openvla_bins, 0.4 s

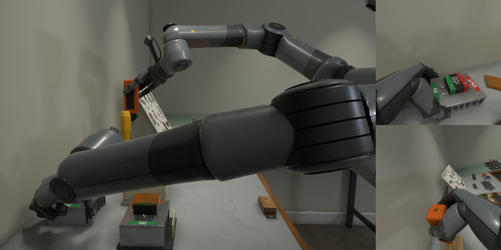R -187 -115 1091, -81 57 15, 7 -16 98, 36, tips 17 17 124, 26 69 125, 6 69 124, -15 70 121. L -246 175 701, 0 72 70, 100 1 -2, 69, tips 16 -3 124, 27 -90 125, 6 -88 125, -14 -43 57. Base. Camera 1160, 1 -99 -15

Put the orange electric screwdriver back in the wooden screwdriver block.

128 133 129 128 128 128 55 128 128 128 128 128 128 128 128 128 128 128 128 128 128 128 128 128 128 144 129 128 127 128 128 128 128 128 128 128 128 128 128 128 128
